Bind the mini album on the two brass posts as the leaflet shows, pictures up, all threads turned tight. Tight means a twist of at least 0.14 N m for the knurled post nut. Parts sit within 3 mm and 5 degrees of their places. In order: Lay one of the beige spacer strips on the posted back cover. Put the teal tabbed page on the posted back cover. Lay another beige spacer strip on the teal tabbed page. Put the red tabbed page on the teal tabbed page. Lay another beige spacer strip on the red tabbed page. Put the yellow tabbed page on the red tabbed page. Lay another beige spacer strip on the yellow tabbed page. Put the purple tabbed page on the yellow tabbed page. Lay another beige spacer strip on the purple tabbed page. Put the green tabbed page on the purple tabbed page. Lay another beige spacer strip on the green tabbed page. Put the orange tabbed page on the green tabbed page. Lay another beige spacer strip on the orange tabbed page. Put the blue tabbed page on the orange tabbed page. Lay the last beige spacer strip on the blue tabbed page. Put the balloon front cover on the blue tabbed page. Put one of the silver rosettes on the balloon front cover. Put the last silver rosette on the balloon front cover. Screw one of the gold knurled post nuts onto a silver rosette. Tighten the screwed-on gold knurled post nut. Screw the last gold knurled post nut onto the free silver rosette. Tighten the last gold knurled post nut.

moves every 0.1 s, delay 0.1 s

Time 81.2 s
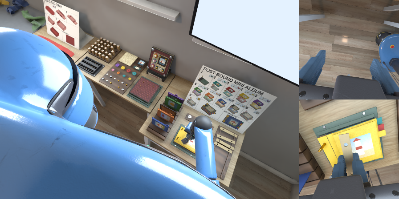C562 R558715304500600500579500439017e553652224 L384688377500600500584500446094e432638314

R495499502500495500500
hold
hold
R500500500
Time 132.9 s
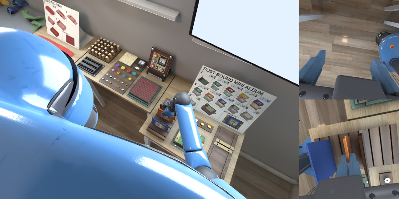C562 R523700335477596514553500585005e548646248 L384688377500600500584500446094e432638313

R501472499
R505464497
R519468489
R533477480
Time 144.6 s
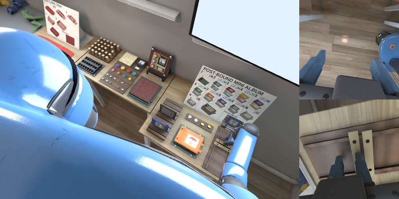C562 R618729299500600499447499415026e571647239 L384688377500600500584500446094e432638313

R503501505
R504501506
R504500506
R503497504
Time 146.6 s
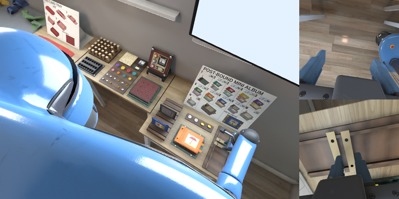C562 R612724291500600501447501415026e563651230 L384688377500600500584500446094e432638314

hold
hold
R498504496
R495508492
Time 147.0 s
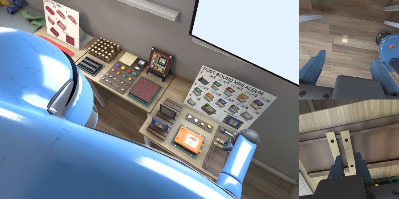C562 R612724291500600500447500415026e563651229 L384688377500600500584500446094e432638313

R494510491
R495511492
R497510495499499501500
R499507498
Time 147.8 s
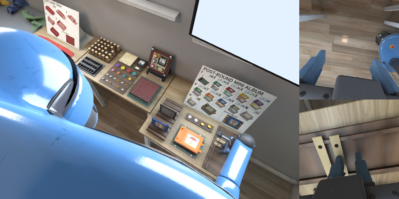C562 R610730287500600500447500415026e561651227 L384688377500600500584500446094e432638313

R498497497
R500493500
R503491505
R506490510
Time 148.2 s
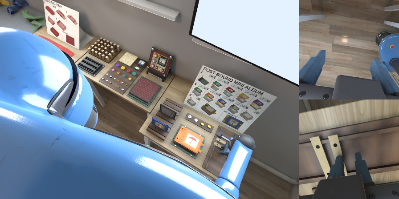C562 R609728286499600500447500415026e560651226 L384688377500600500584500446094e432638314

R507493510
R505496508
R502498504
hold
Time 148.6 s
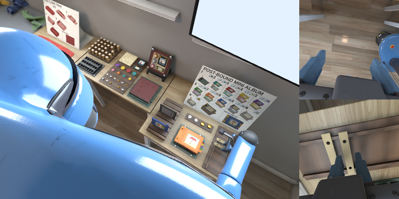C562 R611725290499600500447499415026e562651229 L384688377500600500584500446094e432638313

hold
R500505499
R500511499501501499500
R500513500
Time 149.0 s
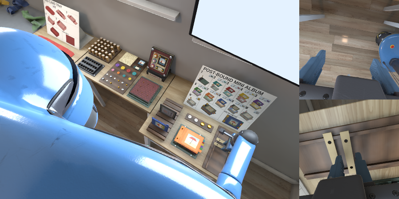C562 R612726290499600500447499415026e563651230 L384688377500600500584500446094e432638314

R500511500500500500500
R501506500
R500502499
hold
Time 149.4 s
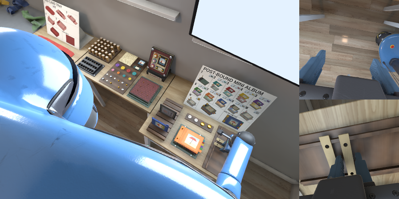C562 R612731290500600500447500415026e563650230 L384688377500600500584500446094e432638314

hold
R500500500500500500474
hold
hold
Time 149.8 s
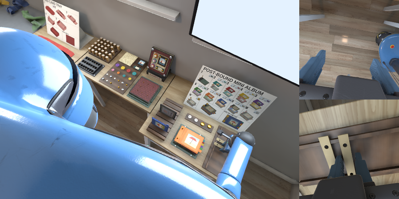C562 R612731290500600500447500415026e563650230 L384688377500600500584500446094e432638314

hold
hold
hold
R500498500
R499492500
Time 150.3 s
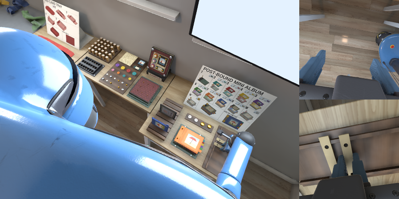C562 R612731290500600500447500415017e563650230 L384688377500600500584500446094e432638314

R497487501500498500500
R490485502500492500500
R483485504500486500500
R479486506500483500500
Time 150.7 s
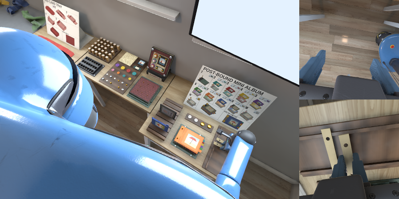C562 R609725291500600500454500411017e561651228 L384688377500600500584500446094e432638314

R478487506500482500500
R478488507500482500500
R477489506500482501500
R477491506500482501500
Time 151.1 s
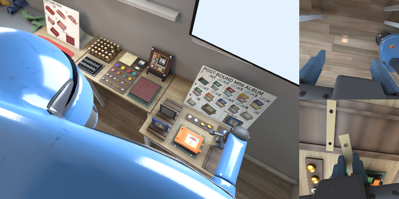C562 R599719294501600500480500402017e558652226 L384688377500600500584500446094e432638314

R478493507500482500500
R477495506500482500500
R477497506500482500500
R478499506500482500500
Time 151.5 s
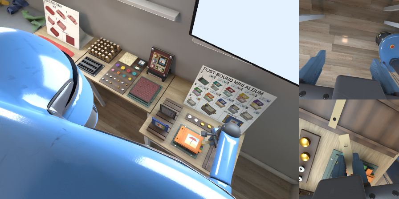C562 R589717296501600500508500400017e556652224 L384688377500600500584500446094e432638314

R478499507500482501500
R477498507500482501500
R477498507500482500500
R478499506500482500500
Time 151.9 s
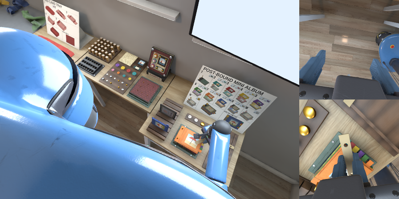C562 R579716299500600500536500407017e554652223 L384688377500600500584500446094e432638314

R478498506500482501500
R477498506500482501500
R477498506500482500500
R478499506500482500500
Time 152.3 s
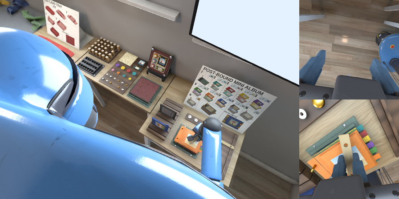C562 R568715302500600500560500420017e554652224 L384688377500600500584500446094e432638314

R478499506500482500500
R479498506500483500500
R480498506500484501500
R485499504500488501500
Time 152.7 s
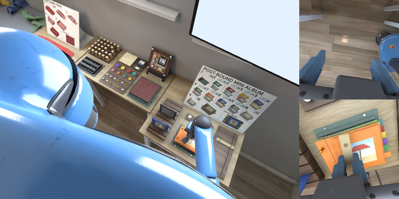C562 R559715305501600500579500439017e553652225 L384688377500600500584500446094e432638314

R491500502500493500500
R496500501500497500500
hold
hold
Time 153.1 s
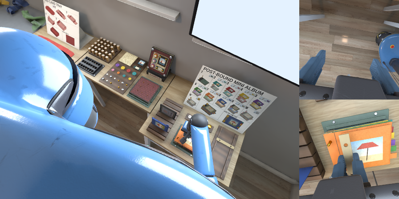C562 R555715306500600500585500447017e552652226 L384688377500600500584500446094e432638314

hold
R497500502
R493501504
R487502508
R483503510500500501500
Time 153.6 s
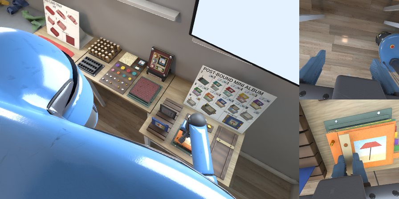C562 R553715307500600500585500447017e552652227 L384688377500600500584500446094e432638314

R485503508
R490502506
R496503503
R499506501
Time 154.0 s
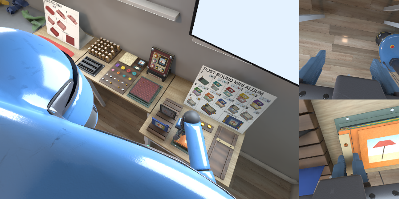C562 R548717311499600500585500447017e552651231 L384688377500600500584500446094e432638313

R500510499
R500512499
R500511500
R500509500
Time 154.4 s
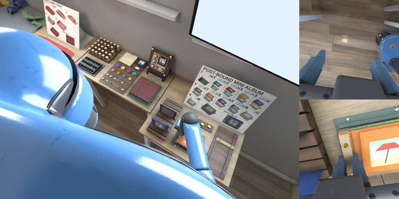C562 R547721311499600500585500447017e551651232 L384688377500600500584500446094e432638314

hold
hold
hold
hold
R500500500499500500510
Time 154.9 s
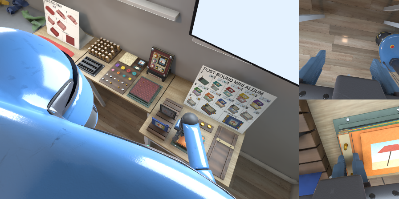C562 R547723311499600500585501447017e551651232 L384688377500600500584500446094e432638314

R500500500499500500506
hold
hold
hold
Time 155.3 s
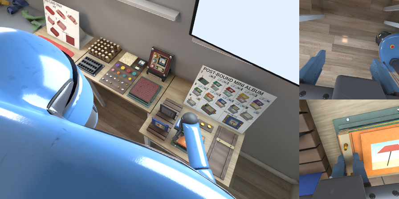C562 R547723311499600499585500447023e551651232 L384688377500600500584500446094e432638313

hold
R500496500
R500488500
R499479501501497500500
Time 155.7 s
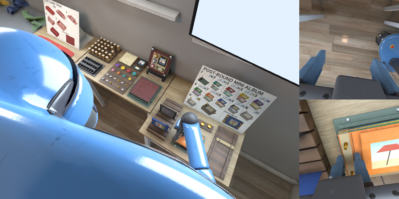C562 R547722311499600499585500447023e551651232 L384688377500600500584500446094e432638314

R496470502502492500500
R493467503502488500500
R490471504503484501500
R489475505503482501500
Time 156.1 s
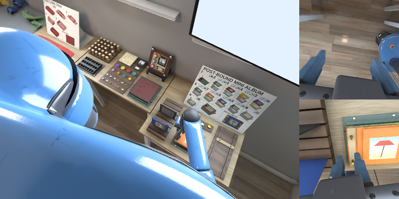C562 R545709312499600502591502459023e551651231 L384688377500600500584500446094e432638314

R489477505503481501500
R488477506503481501500
R488479505503482501500
R488481505504482501500
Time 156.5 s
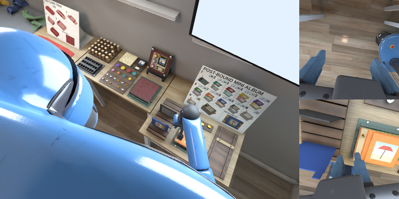C562 R540698314496600507599505488023e551651231 L384688377500600500584500446094e432638313

R488482505504482501500
R487484504503481501500
R487486504503481501500
R488488504504482501500
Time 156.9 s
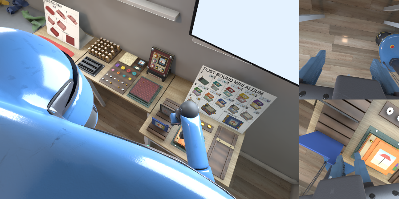C562 R535692316493599510599506513023e550651233 L384688377500600500584500446094e432638314

R487491504504482501500
R487493503503482501500
R487495503503482501500
R487497503503481501500
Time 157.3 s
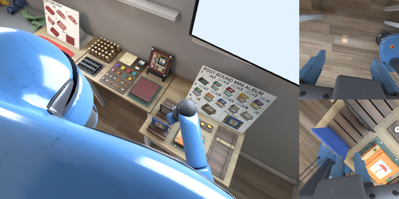C562 R529687318488598513590505543023e549650234 L384688377500600500584500446094e432638314

R487499502504481501500
R487500502504482501500
R486501502503482501500
R487502502503482501500
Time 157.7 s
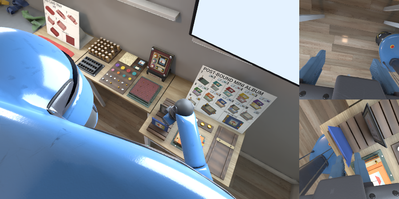C562 R523687319482597514574503568023e548650235 L384688377500600500584500446094e432638314

R488503501504483501500
R489503500503486501500
R493503500502490501500
R496501501501494500500
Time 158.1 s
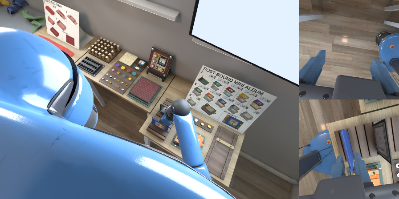C562 R518688320478597514555501583023e548650236 L384688377500600500584500446094e432638313

R499500500
hold
hold
hold
R498506500501500501500
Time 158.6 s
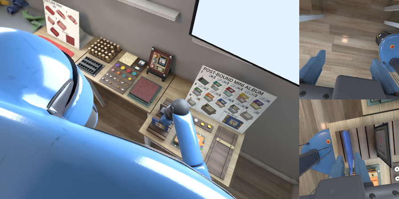C562 R517688320478597513553500585023e548650236 L384688377500600500584500446094e432638313

R497513501
R496519501
R495521503
R495520503
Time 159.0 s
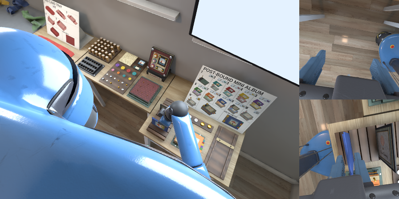C562 R516694320477596514552500585023e548650235 L384688377500600500584500446094e432638314

R496515502
R498507501
R499501500
hold
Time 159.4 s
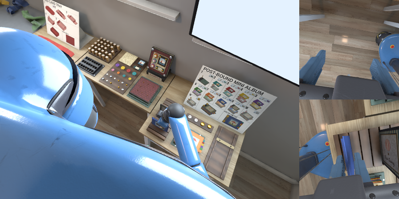C562 R514700321477596514552500585023e547650236 L384688377500600500584500446094e432638313

hold
R500500500500501500477
hold
hold
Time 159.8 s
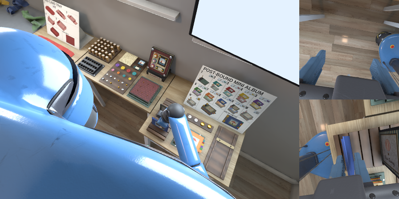C562 R514700321477596514553500585023e547650236 L384688377500600500584500446094e432638314

hold
hold
hold
R500498499
